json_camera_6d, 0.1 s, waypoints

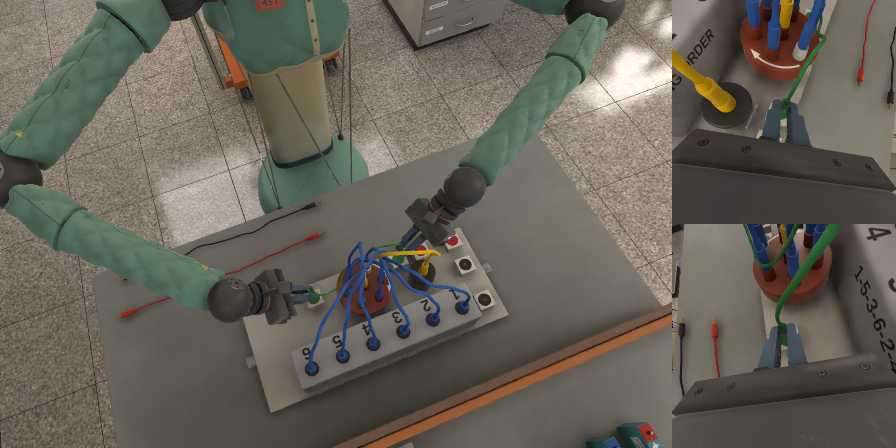R -64 161 1038, 70 5 71, 36 84 -41, 10. L 162 59 1074, -55 66 50, -54 -74 39, 10. Base. Camera 1952, -6 -43 -90
{"right": {"position": [-0.064, 0.161, 1.038], "rotation": [0.616, -0.545, -0.569, 0.359, 0.837, -0.413], "gripper": 0.010}, "left": {"position": [0.162, 0.059, 1.074], "rotation": [-0.630, 0.058, -0.774, -0.544, -0.745, 0.387], "gripper": 0.010}, "base": [0.000, 0.000, 0.000]}

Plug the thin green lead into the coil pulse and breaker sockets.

{"right": {"position": [-0.064, 0.161, 1.038], "rotation": [0.614, -0.545, -0.570, 0.356, 0.836, -0.417], "gripper": 0.000}, "left": {"position": [0.162, 0.060, 1.074], "rotation": [-0.630, 0.060, -0.774, -0.545, -0.744, 0.387], "gripper": 0.000}, "base": [0.000, 0.000, -0.001]}
